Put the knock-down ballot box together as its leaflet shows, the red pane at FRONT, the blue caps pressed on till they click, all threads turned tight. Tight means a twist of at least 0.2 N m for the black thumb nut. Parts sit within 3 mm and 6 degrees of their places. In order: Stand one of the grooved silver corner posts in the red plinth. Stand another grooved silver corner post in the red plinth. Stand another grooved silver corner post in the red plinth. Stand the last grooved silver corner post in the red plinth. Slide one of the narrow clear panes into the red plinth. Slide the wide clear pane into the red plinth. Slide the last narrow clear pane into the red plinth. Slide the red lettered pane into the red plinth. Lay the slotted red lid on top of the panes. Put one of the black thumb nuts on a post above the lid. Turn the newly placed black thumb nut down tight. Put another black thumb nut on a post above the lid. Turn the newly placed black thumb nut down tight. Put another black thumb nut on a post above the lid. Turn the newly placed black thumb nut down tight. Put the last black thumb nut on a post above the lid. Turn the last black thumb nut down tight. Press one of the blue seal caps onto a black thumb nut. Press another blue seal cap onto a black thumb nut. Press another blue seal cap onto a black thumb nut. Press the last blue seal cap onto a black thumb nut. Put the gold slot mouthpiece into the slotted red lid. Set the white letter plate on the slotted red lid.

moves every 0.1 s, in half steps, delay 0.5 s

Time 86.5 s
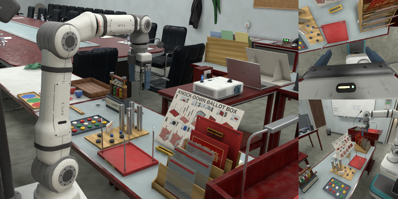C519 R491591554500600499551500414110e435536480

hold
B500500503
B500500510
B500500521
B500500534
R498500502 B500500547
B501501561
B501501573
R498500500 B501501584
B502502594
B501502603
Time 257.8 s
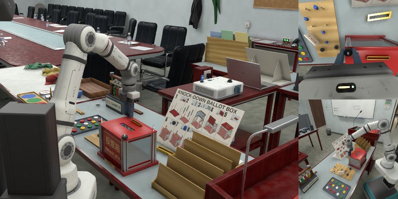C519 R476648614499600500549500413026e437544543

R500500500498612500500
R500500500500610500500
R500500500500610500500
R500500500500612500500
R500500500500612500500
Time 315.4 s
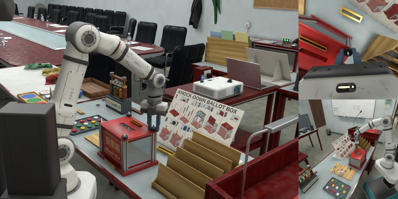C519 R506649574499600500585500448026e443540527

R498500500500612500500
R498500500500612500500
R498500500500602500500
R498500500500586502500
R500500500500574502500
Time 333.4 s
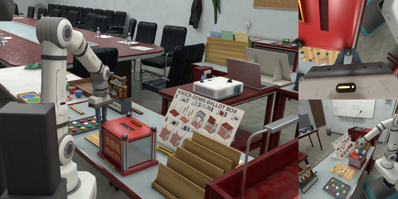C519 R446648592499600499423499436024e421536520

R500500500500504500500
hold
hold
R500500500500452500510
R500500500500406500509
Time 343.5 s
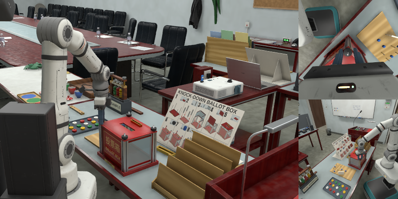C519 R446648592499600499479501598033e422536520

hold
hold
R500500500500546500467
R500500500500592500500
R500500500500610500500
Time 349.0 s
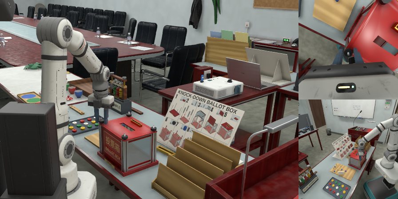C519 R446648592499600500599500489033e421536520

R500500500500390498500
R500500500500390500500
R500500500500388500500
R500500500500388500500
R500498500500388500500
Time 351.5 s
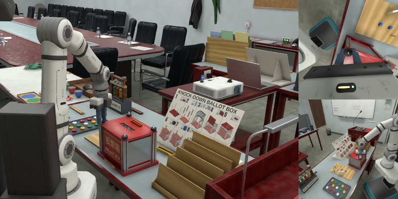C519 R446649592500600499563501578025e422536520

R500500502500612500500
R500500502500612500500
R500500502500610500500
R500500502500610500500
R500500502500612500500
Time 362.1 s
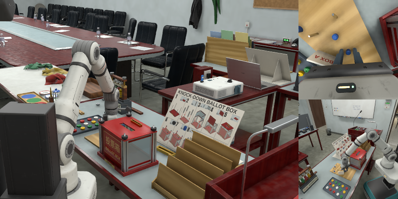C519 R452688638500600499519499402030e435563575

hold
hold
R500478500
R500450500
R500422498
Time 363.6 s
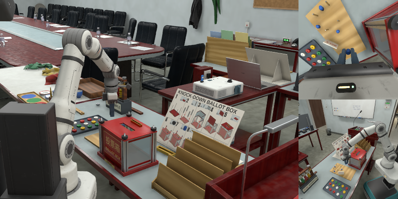C519 R454651631500600499523499403015e431547553

R526472403498496500500
R528482401498496500500
R528488399
R528492399500498498500
R528494399500496498500
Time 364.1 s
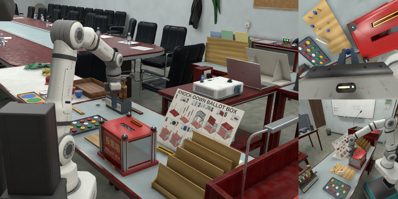C519 R460635609499600500527500404015e427538531

R530498399
R530500399498498500500
R528504403498496500500
R526510407
R523516423498496498500
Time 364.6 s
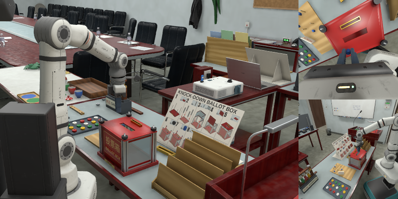C519 R467632582500600501530501405015e420535511

R518518443498496498500
R512526463
R507536480498498500500
R504530492
hold
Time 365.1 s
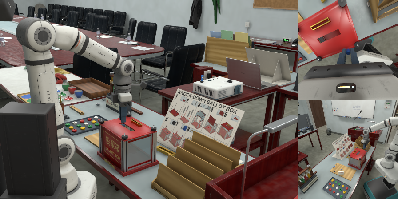C519 R474633557499600501533501406015e410536502

hold
hold
R500506500
R500510500
R500512500
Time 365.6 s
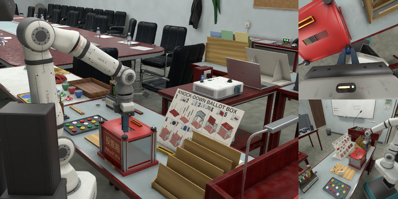C519 R476640552499600500535500406015e411536503

R500510500
R500508500
R500506500
hold
hold
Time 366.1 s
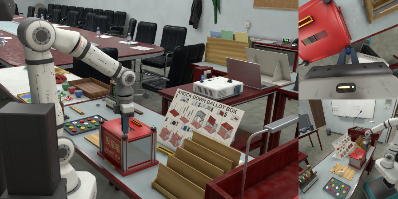C519 R476641552499600500535500406015e412536504

hold
R500504500
R500510500
R500514500
R502514502
R502514502
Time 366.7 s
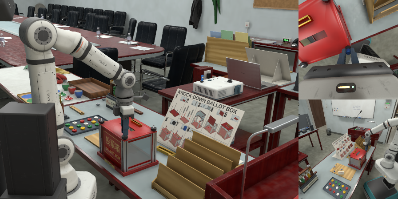C519 R476643552499600500535500406015e413536504

hold
R502506502
R502498502
R502496502
hold
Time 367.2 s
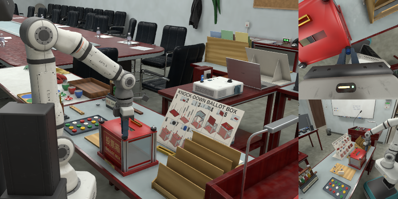C519 R476644552499600500535500406015e413535505

hold
R500500500
hold
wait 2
R500500500500500500515
hold
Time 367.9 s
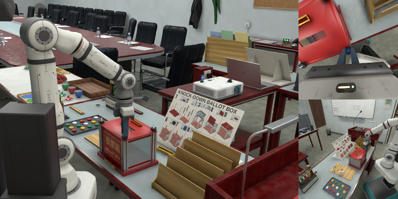C519 R476644552499600500535500406015e413536505

hold
hold
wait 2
R500490500
R500466500500498500500
R500450504
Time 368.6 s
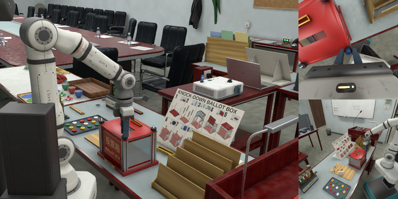C519 R476644552500600500535500406030e413536505

R498452508500498500500
R499460518500498500500
R497466528500496500500
R494472542
R493478564500496500500
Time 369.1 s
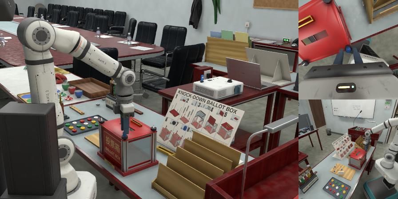C519 R476638552500600500535500406030e410536502

R489482585500496500500
R488488597500496502500
R486494603
R486502605502496500500
R486506605
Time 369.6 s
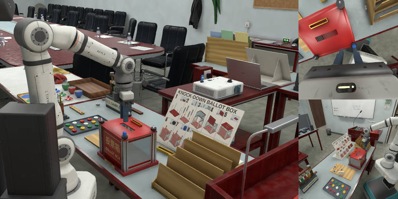C519 R475629562500600500538500408030e412536503

R486510605502498500500
R488512607502498502500
R486516607500496502500
R486522605500496500500
R486528601502496500500
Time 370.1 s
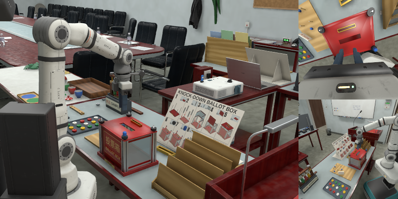C519 R471628589500600499541499409030e423536517

R488536599502496500500
R490544594502496500500
R490556591502496500500
R491566582502496500500
R493576572502494500500
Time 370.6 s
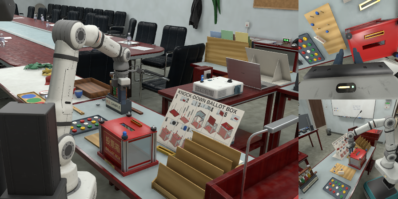C519 R467633617500600499544499410030e431541538

R494586560
R494594546502496500500
R495600534502494500500
R499598522
R500586510500498500500
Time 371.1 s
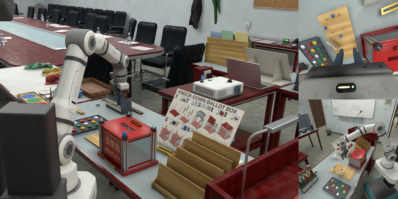C519 R464648640500600499548499412030e436552560

R500564504500498500500
R500532500
R500508500
hold
hold
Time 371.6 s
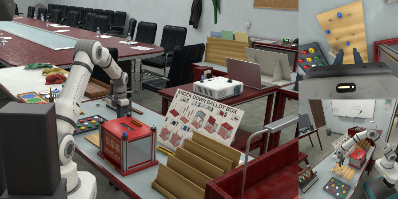C519 R463673648500600499551499414030e439564575

R500514498
R500526498
R502532500
R502532500
R500530498
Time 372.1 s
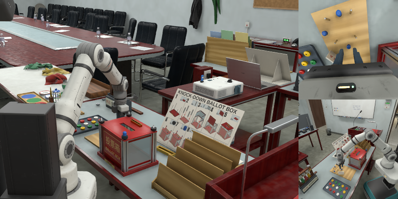C519 R463678649500600499551499414030e439565576

R500528498
R500518500
hold
hold
hold
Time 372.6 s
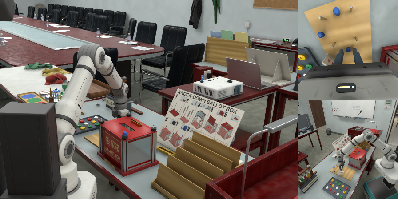C519 R463686648500600499551499414030e440569579

R500500500500500500470
hold
hold
hold
hold
hold
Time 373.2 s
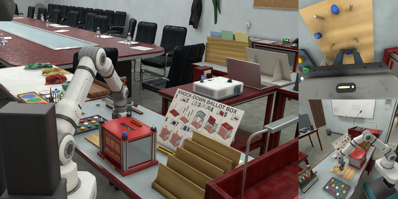C519 R463688648500600499551499414030e440570580

R500482498
R500452498
R502422498
R502404496
R506396490
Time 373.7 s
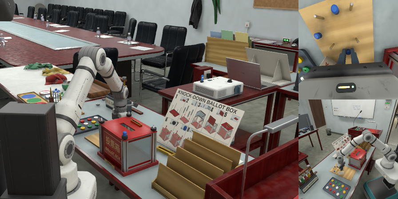C519 R463688648500600499551499414015e440570580

R509394482
R515396471
R522402461
R530412449
R535420438
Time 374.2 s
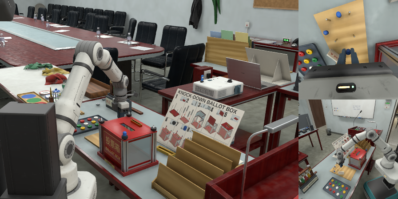C519 R463667647500600500551500414015e438561571

R541432428
R545444420
R548456414
R552464410
R554474410
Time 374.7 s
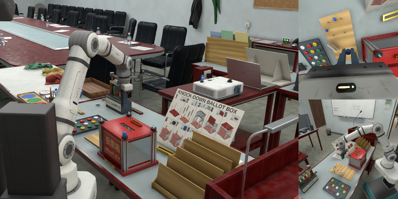C519 R470642636500600500551500414015e437549555

R554480408
R554486408
R554490406
R554496406
R554502408498502500500
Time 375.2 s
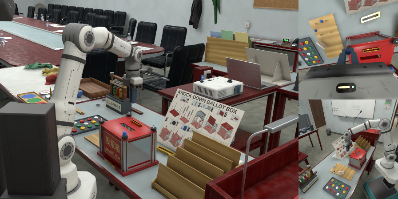C519 R484630612499600500551500414015e436542538

R549510418
R539520432
R530526451
R521532465
R513538479
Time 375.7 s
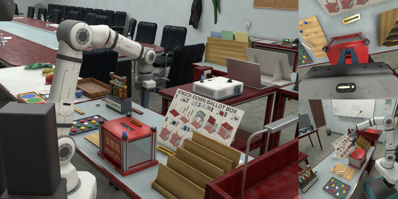C519 R499628587499600500551500414015e436539526

R506542490
R502534496
R500516498
R500502500
hold
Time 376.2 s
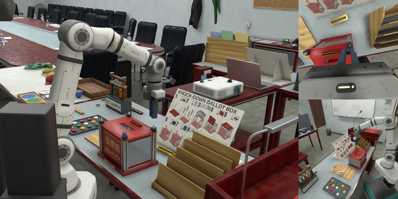C519 R506636575499600499551500414015e438539524

hold
R500506500
R500510500
R500510500
R500508500
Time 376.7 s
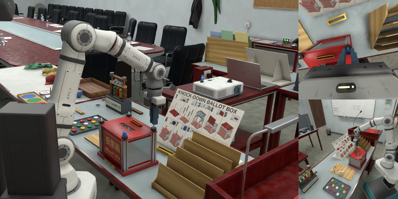C519 R506640574499600499551500414015e440539525

R500508500
R500508500
hold
hold
hold
R500506500
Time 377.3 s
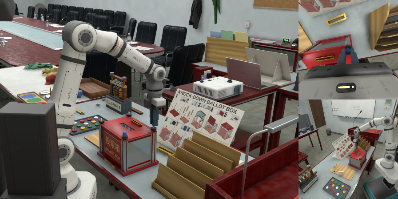C519 R506642574499600499551500414015e441540525

R500510500
R500512500
R500514500
R500516500
R500512500
R500506500
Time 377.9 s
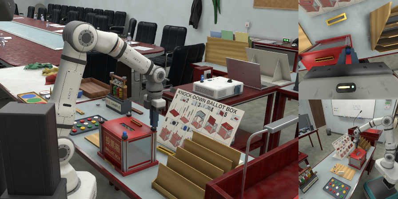C519 R506644574499600499551500414015e441540526

R500498500
R500496500
hold
hold
R500500500
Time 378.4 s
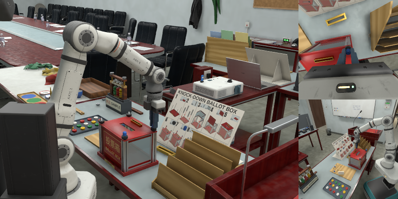C519 R506644574500600499551500414015e441540526

hold
hold
hold
R500500500500500500516
hold
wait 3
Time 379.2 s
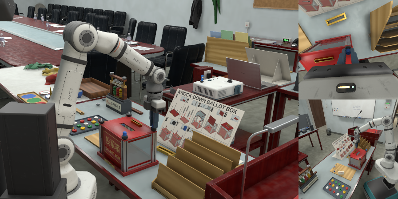C519 R506644574499600499551500414015e441540526

hold
R500490500
R500466500
R498452506502498500500
R493458518502494500500
R485472535500490500500
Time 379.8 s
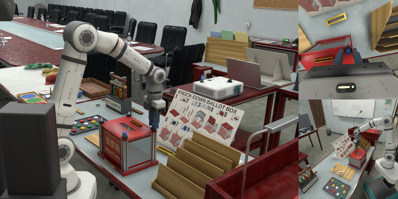C519 R506644574499600499551500414031e441540526

R478484555498490500500
R471490573500492500500
R464498588500492500500
R460502598500492500500
R458508602500494500500
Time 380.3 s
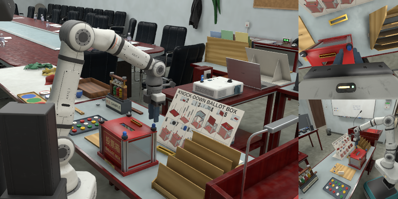C519 R505635577499600500553500415031e438539525

R460510602502494502500
R460512600502494502500
R460514600502494500500
R458516602
R458518600502496500500
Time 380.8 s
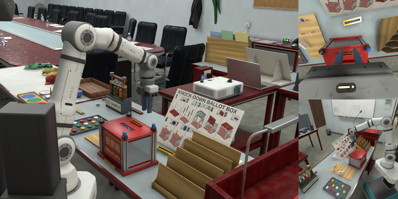C519 R496634599500600499560499420031e440542535

R460520600500494500500
R462524600500492500500
R462532598502492502500
R462538594502492502500
R462546592502492500500
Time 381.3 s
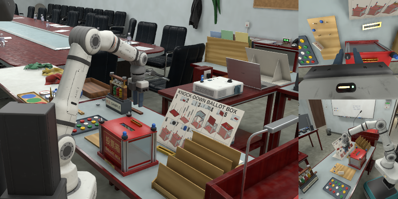C519 R485638626500600499563499423031e441549552

R464554588502492500500
R467566579502490500500
R475578567500488500500
R480590555500488500500
R486594539502490500500
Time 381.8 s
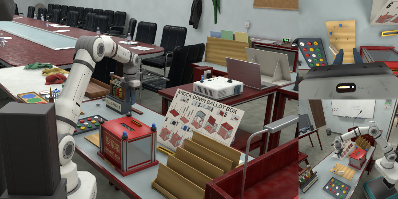C519 R474646652499600499569500427031e441562572

R491586520502492500500
R496564506502494500500
R500534502
hold
hold
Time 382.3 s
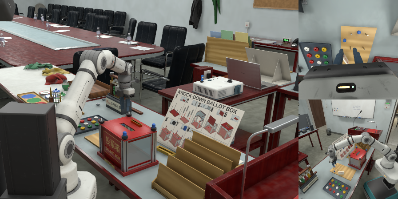C519 R466667671500600498576499435031e441580588

R500512498
R500526498
R500532500
R500530500
R500528500
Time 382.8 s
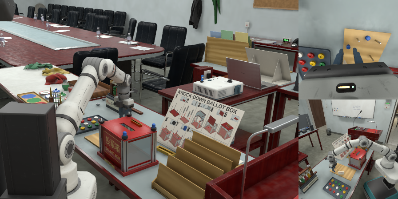C519 R465678672500600499578500437031e441583590

R500528500
R500518500
hold
hold
hold
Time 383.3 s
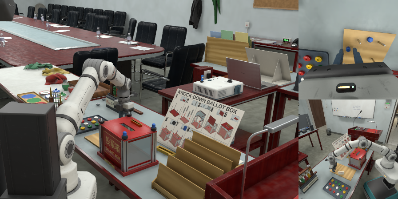C519 R465685672500600499578500437031e442586592

hold
R500500500500500500469
hold
hold
hold
hold
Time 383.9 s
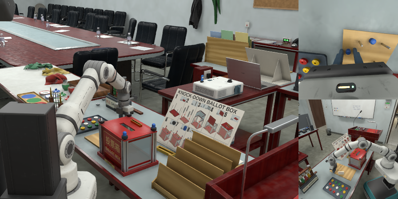C519 R465688672500600499578500437031e442587593

hold
R500482498
R500450498
R500422496
R498410490500498500500
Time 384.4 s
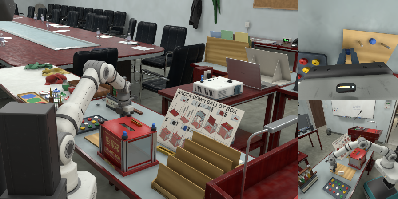C519 R465688672500600499578500437015e442588593

R495408474498494500500
R488408454498494500500
R483416437500494500500
R481424421500494500500
R480434411
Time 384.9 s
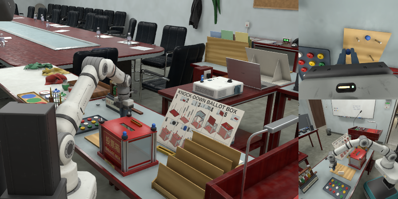C519 R465674671500600500578500438015e441580588

R478444405498496500500
R476452401498496500500
R476458399498496502500
R476462397498496502500
R474466395498496500500
